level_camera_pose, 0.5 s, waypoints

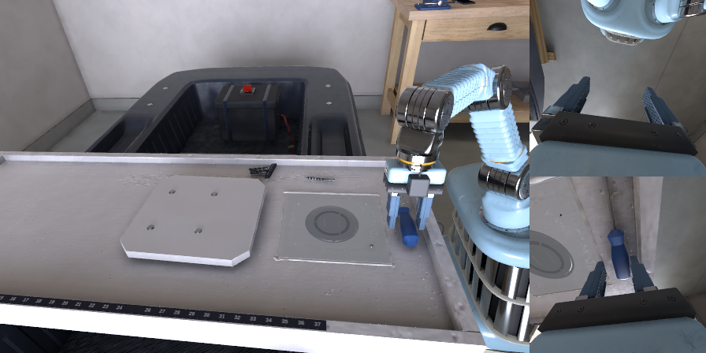R 246 481 488, -2 98 -17, 99 0 -14, 44. L 798 337 517, 0 100 0, 99 0 -13, 94. Camera 1298, -4 59 81, 100 7 0
R562620372498598483599500486044 L700584379500600500599500487094

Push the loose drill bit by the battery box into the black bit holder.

R546614386479595479587508451034
